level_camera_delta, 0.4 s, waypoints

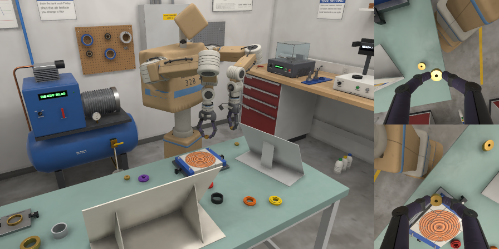R 97 629 1242, 0 100 1, 92 1 -39, 20, tips 0 -19 146, 0 17 146. L 248 630 1352, 0 100 0, -31 0 95, 20, tips 0 18 145, 0 -18 146. Base. Camera 728, -1 41 91, 100 1 0

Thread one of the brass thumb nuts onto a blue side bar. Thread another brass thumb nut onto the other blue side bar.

R501499502500500500486t500512496i500484494 L501500501500500500485t500491497i500515495 B504472448
